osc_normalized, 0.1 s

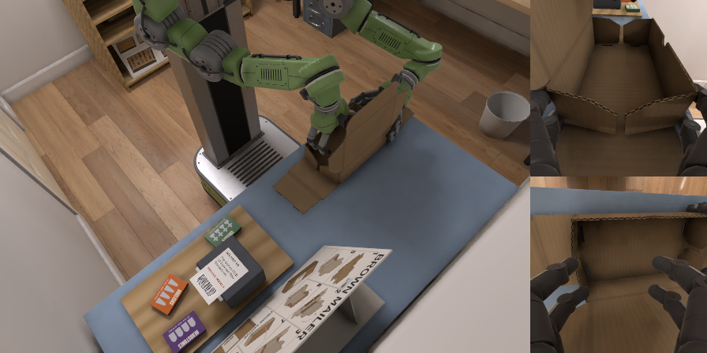R 516 -38 114, 3 20 -98, -2 98 20, 79, tips 18 -51 147, 18 44 146, -18 43 145, -18 -43 145. L 521 117 32, 2 -93 -37, -100 -2 -1, 126, tips 18 77 141, 18 -72 146, -18 -70 147, -18 75 145. Base. Camera 903 -532 939, -44 29 -85, 67 74 -9

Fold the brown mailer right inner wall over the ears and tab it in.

[0.000, -0.065, 0.004, -0.003, 0.005, 0.000, 0.02, 0.000, 0.019, -0.013, 0.000, -0.025, -0.028, 0.000, -0.026, -0.024, 0.000, 0.029, -0.024, 0.000, 0.000, 0.000, 0.000, 0.000, 0.000, -0.88, 0.000, 0.000, 0.000, 0.000, 0.000, 0.000, 0.000, 0.000, 0.000, 0.000, 0.000, 0.000, 0.000, 0.000, 0.000]
